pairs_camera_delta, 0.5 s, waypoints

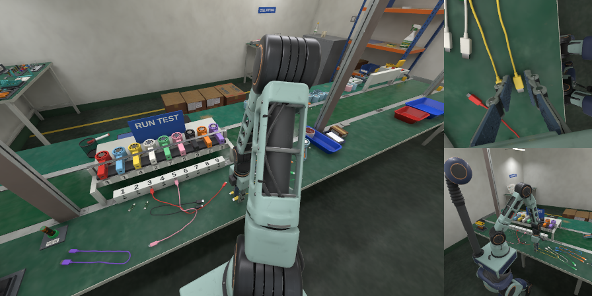R 78 227 784, 0 74 67, 46 60 -66, 27. Base. Camera 717, 0 -74 -67

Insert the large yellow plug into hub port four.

position x=+0 y=+0 z=+0 grip=-20
